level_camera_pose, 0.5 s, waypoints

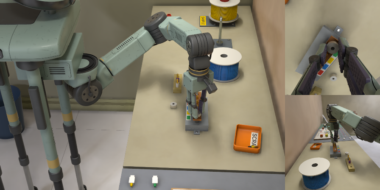R 143 919 1211, 0 100 0, -87 0 -49, 22. Base. Camera 1719, -3 58 82, 100 4 0
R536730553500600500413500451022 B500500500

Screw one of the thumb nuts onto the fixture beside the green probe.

R536730553500600500408500538037
